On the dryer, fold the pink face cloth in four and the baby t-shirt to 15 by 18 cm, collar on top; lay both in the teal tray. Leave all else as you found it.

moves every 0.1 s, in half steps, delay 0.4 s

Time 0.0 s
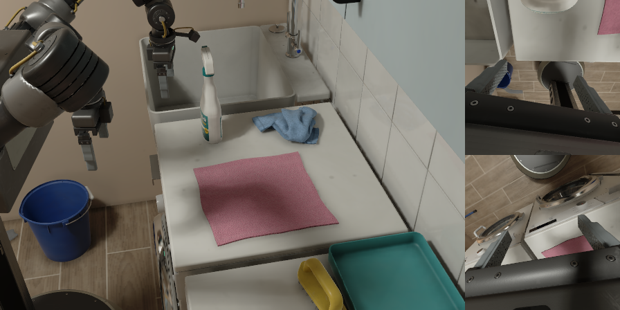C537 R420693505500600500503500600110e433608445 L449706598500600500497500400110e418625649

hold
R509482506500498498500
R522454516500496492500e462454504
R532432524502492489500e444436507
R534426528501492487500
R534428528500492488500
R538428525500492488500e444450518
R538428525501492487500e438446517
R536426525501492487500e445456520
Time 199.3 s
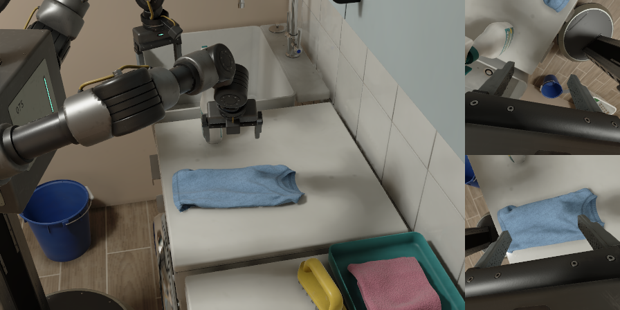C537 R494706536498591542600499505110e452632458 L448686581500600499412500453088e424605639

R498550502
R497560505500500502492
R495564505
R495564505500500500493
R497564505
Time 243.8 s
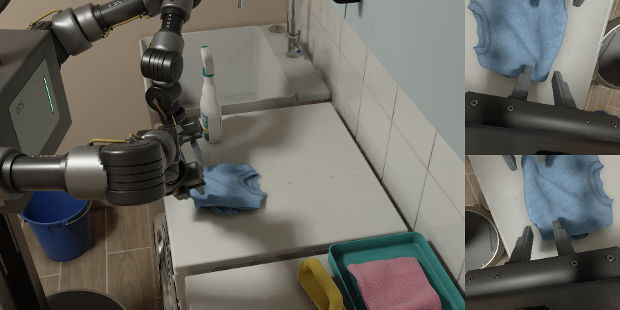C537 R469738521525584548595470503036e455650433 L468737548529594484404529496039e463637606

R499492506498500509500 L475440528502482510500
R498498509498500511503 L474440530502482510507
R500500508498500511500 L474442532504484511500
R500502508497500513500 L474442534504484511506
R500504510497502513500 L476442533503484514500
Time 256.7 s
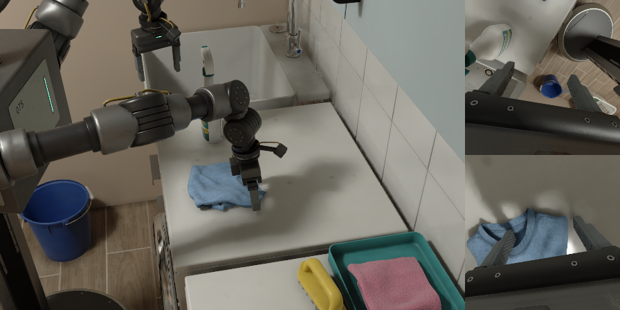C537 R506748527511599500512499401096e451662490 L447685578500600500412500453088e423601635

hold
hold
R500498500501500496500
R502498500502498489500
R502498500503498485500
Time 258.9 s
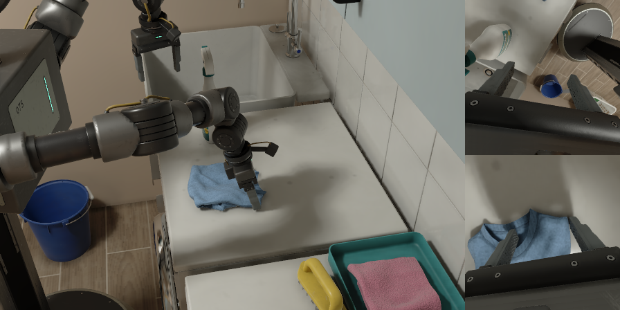C537 R507749528525597503513500401085e455660480 L447685578500600500412500453088e423601635

R499502506500500500494
R497502507
R499502506500500500495
R499502506
R499502504500500500495
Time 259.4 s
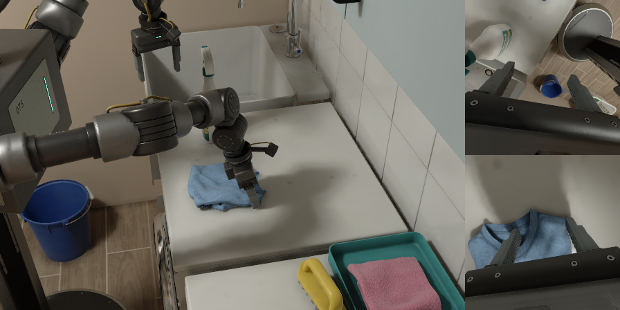C537 R507750529525597503513500401069e455661481 L447685578500600500412500453088e423601635

R499502506
R499502506500500500495
R497502507
R497504507500500500495
R497502507
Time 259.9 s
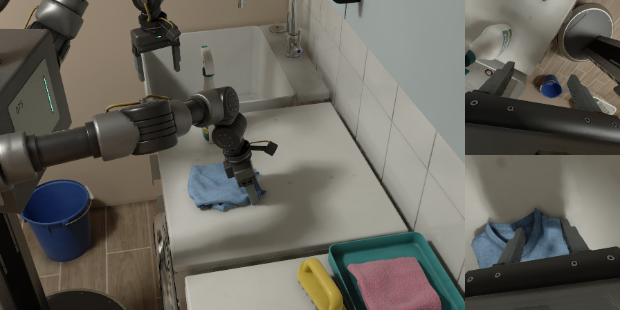C537 R507750531525597503513500401058e454661483 L447685578500600500412500453088e423601635

R499502506
hold
L500500500
hold
hold
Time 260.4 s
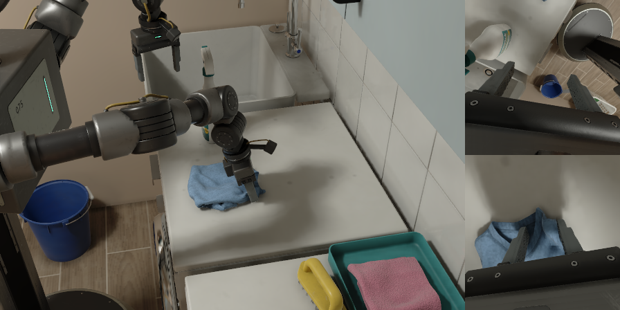C537 R506750533525597504513500401048e454662484 L447685578500600500412500453088e423601635

R500502492500500500516
R501500484500500500532
R504494479
R504484481498500500538
R503468483
R500456490500500500513
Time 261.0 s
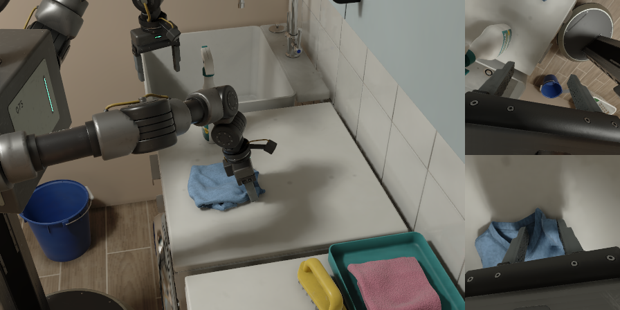C537 R506750532525597504513500401048e454662484 L447685578500600500412500453088e423601635

R497456496
R492462502500500500508
R489468508
R487470515500500500504
R482476520500498498500
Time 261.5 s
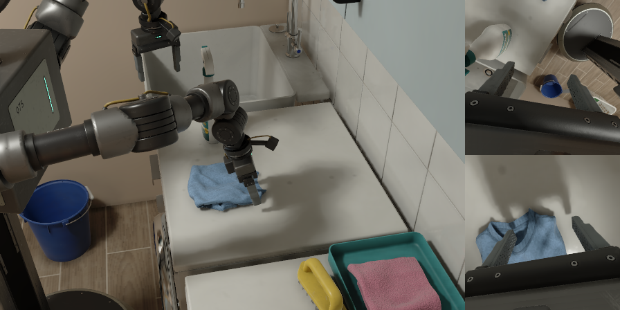C537 R507743528526597503513500401092e455657479 L447685578500600500412500453088e423601635

R479482525501498496504
R472490532501496494500
R471492537501496494500
R474496534501498496500
R481498526
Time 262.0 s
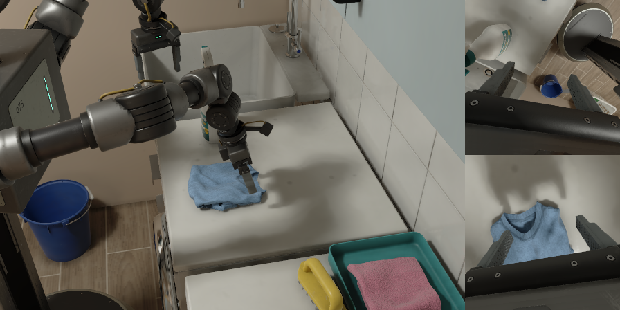C537 R503735532527596503514500401108e454651479 L447685578500600500412500453088e423601635

R489500515
hold
hold
R500500500
hold
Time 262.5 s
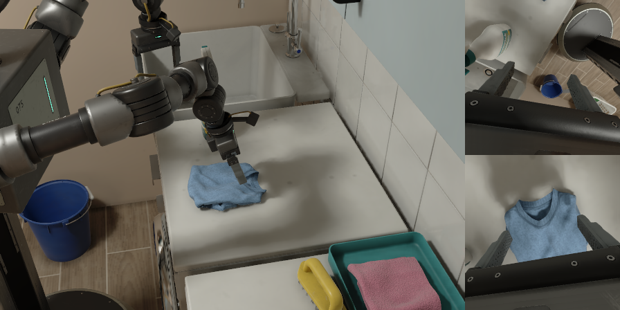C537 R497734540530595505516500401108e453650483 L447685578500600500412500453088e423601635

R500500498
L498500500 B500500502
L498500500 B500500503
R499498496 L496500503500498500500 B500500504
R501498494 L497500505 B500500505
R502500491500502498500 L497500505 B500500507
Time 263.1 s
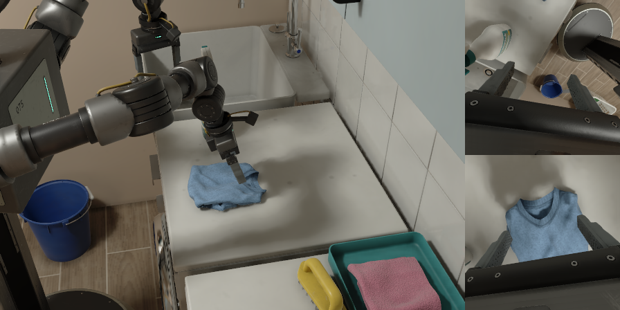C537 R497734540530595505516500401108e453650483 L447685578500600500412500453088e423601635

R502500489 L497500505 B500500508
R501500487500502500500 L497500505500498500500 B500500509
R501500485500502500500 B500500510
R500500482500504500500 L498500502 B500500512
R502500479500504500500 L496500503 B500500512
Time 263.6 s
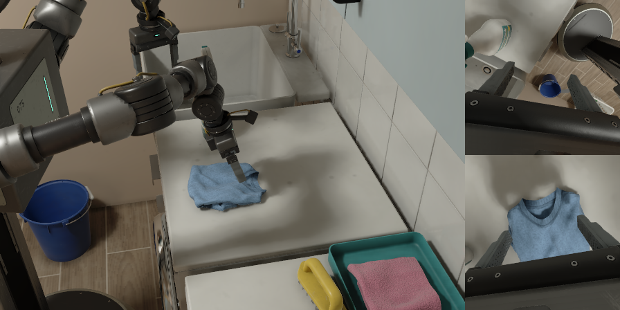C537 R497734541531595505517500401108e454649484 L445685580500600500413500450088e421601637

R503500477500504500500 L496498503 B500500513
R505500474500506500500 L498498502500498500500 B500500514
R505500473500506500500 L498500502 B500500516
R504500471500506500500 L496500503 B500500517
R504500469500506500500 L496500503e492496500 B500500517
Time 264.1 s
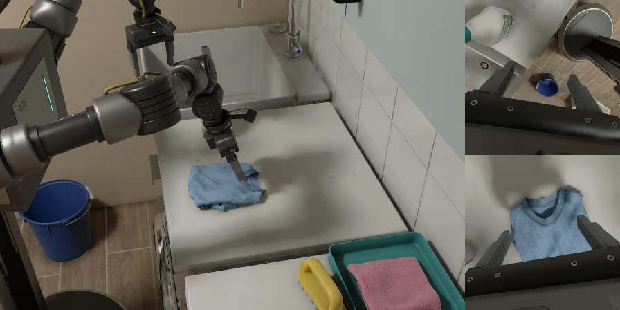C537 R497734542531595505518500402108e456649484 L442686585500600500416500446088e415602640

R503498467500506500500 B500500518
R505498464500508500500 L498500500 B500500519
R504500462500508502500 L498498502500498500500 B500500520
R506500460500508502500 B500500520
R506500460500508500500 L498500502 B500500521
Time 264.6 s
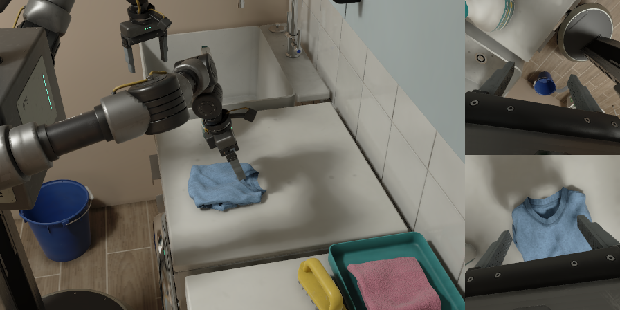C537 R497734543531595506519500402108e460649484 L438686591500600500420500441088e407601644

R506500458500508500500 L498500500 B500500522
R506500458500508500500 L496500501 B500500522
R505500456500508500500e507490466 B500500523
R507500454498508500500 L498500502500498500500 B500500524
R508498451498510500500 L498500502 B500500525
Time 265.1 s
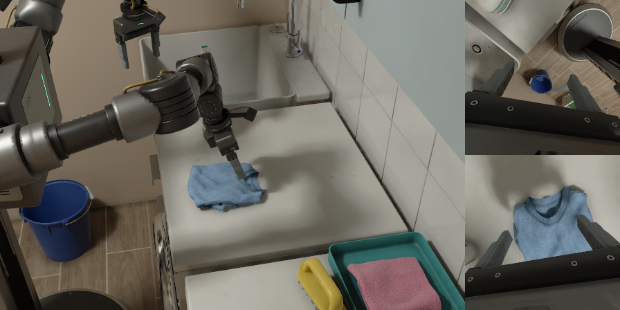C537 R497734544530595506519500402108e465648483 L432685598500600500425500434088e398601648

R506500452500510500500 L496500503 B500500525
R506500450500510500500 B500500525
R508500447500510500500 B500500525
R508500447500510500500 B500500525
R508500447500510500500 B500500526
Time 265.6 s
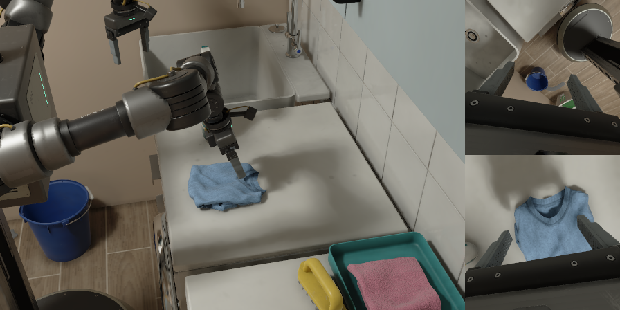C537 R497734545530595506519500402108e471647484 L425685605500600500431500427088e386602652

R508500447500510500500 L498500500 B500500526
R508500447500512500500 B500500526
R508500447498512500500 B500500526
R507500445498510500500 B500500526
R507500445500510500500 B500500526
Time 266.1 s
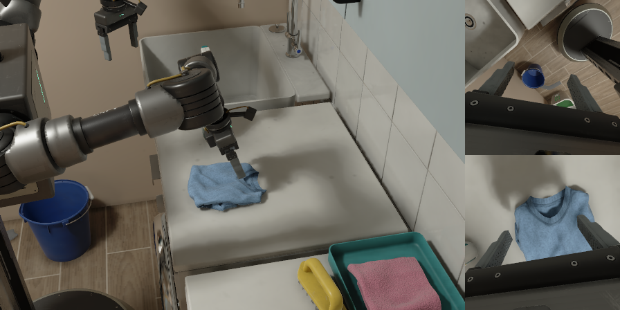C537 R497734545531595506520500402108e477647484 L416685611500600500438500421088e374602655

R507500445500510500500 B500500526
R509500445500510500500 B500500527
R509500447500510500500 B500500526
R508500447500512502500e505492456 B500500525
R508500447500512502500 L502500500 B500500524
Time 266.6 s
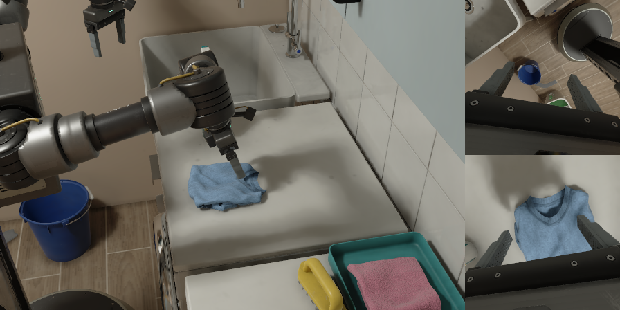C537 R496734545531595506519500402108e483646485 L407685617500600500446500416088e361602657

R507498445500510500500 B500500524
R508500447498510500500 B500500524
R506500450498510500500 B500500524
R506500452500510500500 L502500500 B500500523
R506500452500510500500 B500500522
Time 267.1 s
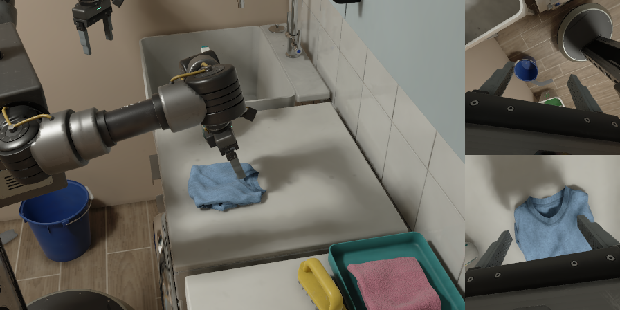C537 R497734544530595506519501402108e488645486 L399685622500600500454500411088e348602657

R508500451500510500500 B500500522
R507500454500508500500 L502498498 B500500521
R507500456500508500500 L502500498500502500500 B500500520
R505500456500508500500 L502500500 B500500520
R506500458500510500500 L502500500 B500500519
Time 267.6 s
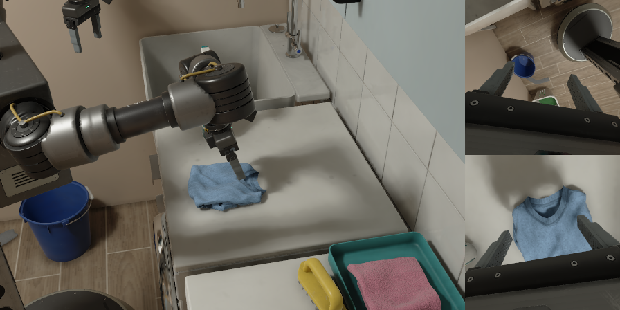C537 R497734543530595506519500402108e492645487 L390686625500600500462500408088e337602656

R506500460498508500500 L504500499 B500500518
R506500460498508500500 B500500517
R504500460500508500500 L504498499 B500500516
R504500462500508500500e500494471 L504498499500502500500 B500500515
R503500467500506500500 L504500497 B500500514
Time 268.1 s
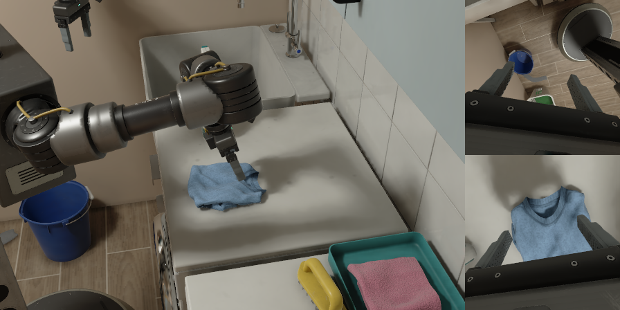C537 R497734543531595506518500402108e496646487 L383685627500600500468500405088e328602655

R504500471500506500500 L504500497 B500500513
R504500471500506500500 L504500499 B500500512
R505500473500506500500 L504500499 B500500511
R503500475500504500500 L504500499500502500500 B500500509
R503500477500504500500 L504500499 B500500508
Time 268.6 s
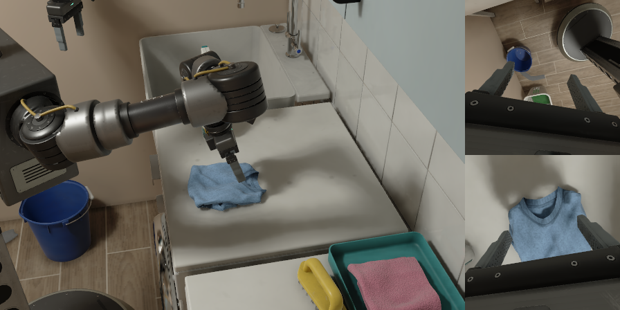C537 R497734541531595506517500401108e499645487 L378685629500600500472500404088e321601653

R502500479498504500500 L504500499 B500500507
R502500481498504500500 L504500499 B500500506
R501500485 L504500499500502500500 B500500505
R501500487500502500500 B500500504
R502500489500502500500 L504500497
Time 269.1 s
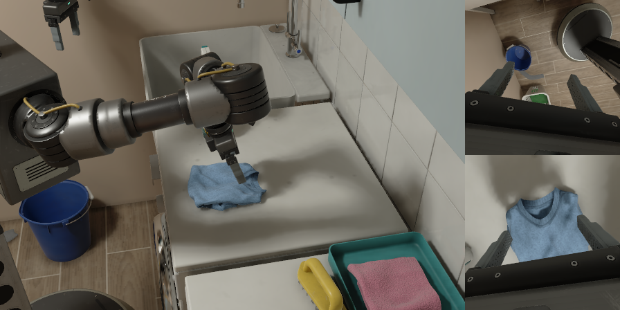C537 R497734540531595505516500401108e500646487 L376685629500600500475500403088e317601651

R502500489500502500500 L504500499 B500500501
R500500492500502500500 L506500499
L504500499500502500500
R499498496 L504498499
hold
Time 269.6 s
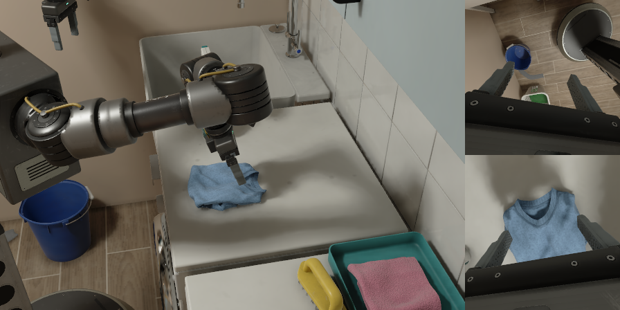C537 R497734538531595505515500401108e501646486 L375685629500600500475500403088e316601651

L500500500
hold
hold
R498500502
R494500511499500504500e497488513
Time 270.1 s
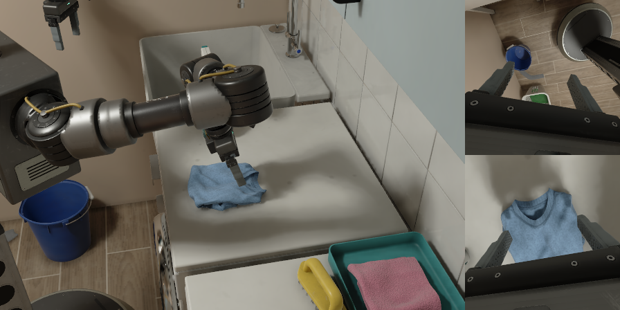C537 R497734537531595504515500401108e501646485 L376685629500600500474500403088e317601651

R490502522497500507500e495476526
R488502533498500511500e491472535
R485504538497498513500e491472537
R485506536497498515500
R484508532497498515500
R484512524497500515500
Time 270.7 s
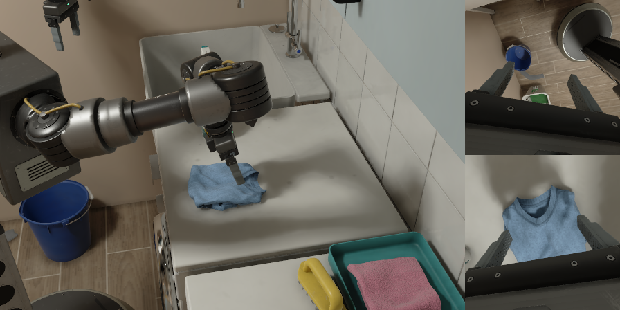C537 R497734539528596504515499401108e500644488 L376685629500600500474500403088e317601651

R486514521497500515500
R489522517498500511500
R492532512
R495540505498500502500
R496542503
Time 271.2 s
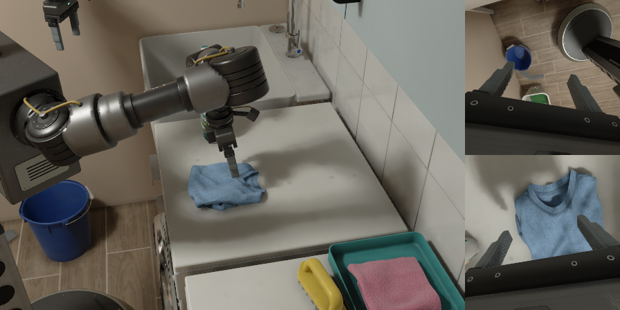C537 R493736548516599501516498401108e499641496 L376685629500600500474500403088e317601651

R500534500
R500524500
R500512498
hold
R500500500
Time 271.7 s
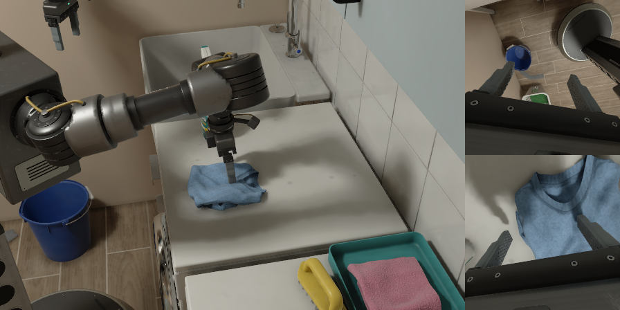C537 R491744551510599499516497401108e500647500 L376685629500600500474500403088e317601651

hold
hold
hold
R500502500
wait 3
R500502500502500500496
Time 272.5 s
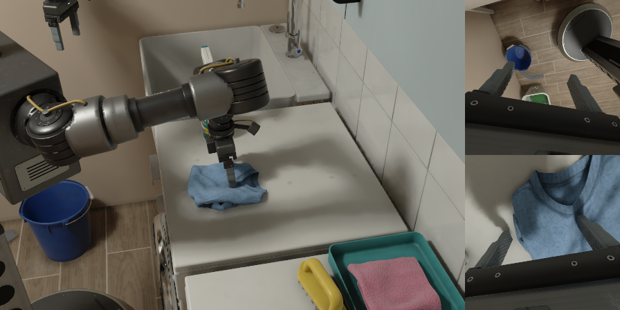C537 R491748551511599499516498401108e500650501 L376685629500600500474500403088e317601651

R500502498
R501502494500500500490
R501500494
R501500494500500500493
R500502492
R500502492500500500494
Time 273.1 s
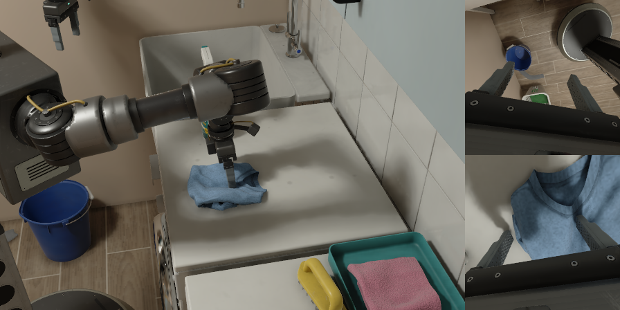C537 R491748550511599500516498401099e501650500 L376685629500600500474500403088e317601651

R502502491
R503500493500500500495
R503502493
R501502494500500500494
R500502492
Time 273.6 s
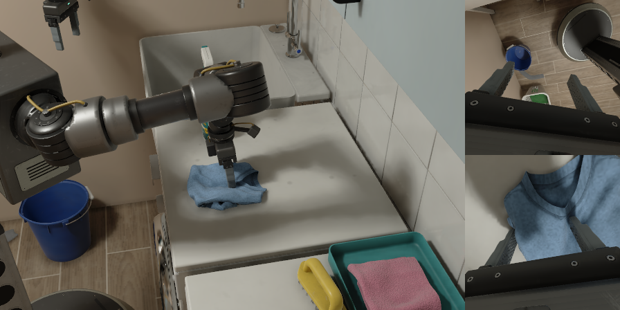C537 R491748548511599499516498401085e501651499 L376685629500600500474500403088e317601651

R501502494500500500494
R501502494
R501502494
hold
hold
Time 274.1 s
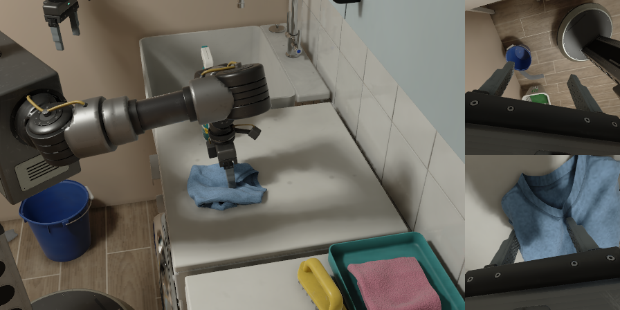C537 R491749547511599499516497401069e501651497 L376685629500600500474500403088e317601651

hold
R500502500502500500515
R499500506
R499498513500500500527
R499492515
R497484515500500500504
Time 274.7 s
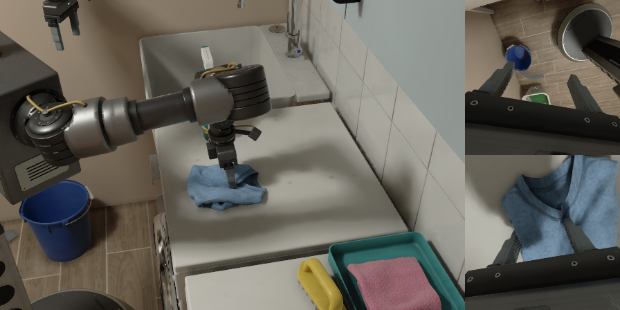C537 R492749546511599499516497401068e501651496 L376685629500600500474500403088e317601651

R498466511
R499454504
R500454498
R500464492
R501472485
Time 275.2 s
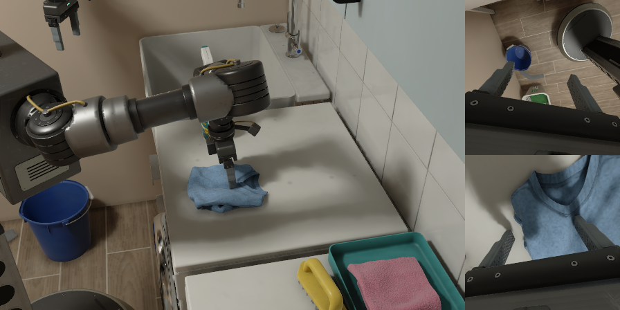C537 R491746549511599499516497401099e501650498 L376686629500600500474500403088e317601651

R502474479502500500497
R500480469504500497497
R500486461504500497500
R500492461504500497500
R500496469
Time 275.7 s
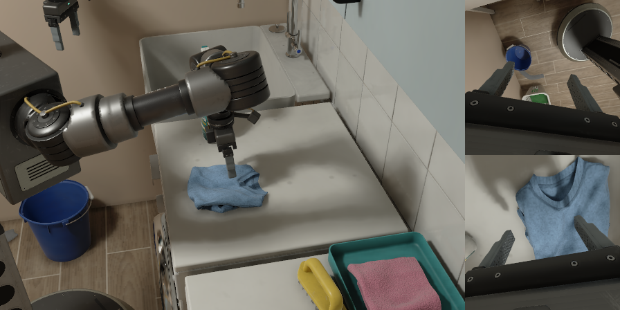C537 R491736547511599500516498401099e500644495 L376685629500600500474500403088e317601651

R498500482
R499502494500500500500
hold
hold
R493500497499500504500
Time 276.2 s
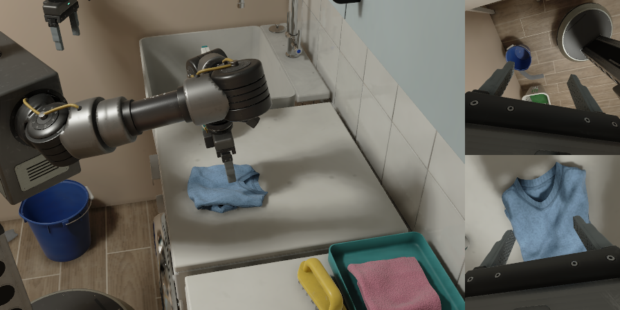C537 R491734538513599503516501401096e500642485 L376685629500600500474500403088e317601651

R488502492499502506503
R483508489498504511500e500500492
R482516490497504515504
R484520493497504515500
R489526494499502513500
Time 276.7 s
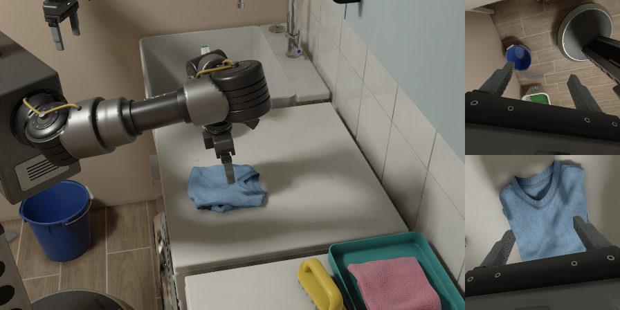C537 R490734538512599502516500401096e500643484 L376685629500600500474500403088e317601651

R493534495
R495542497
R498538500500500500500
R498530500
R500518500
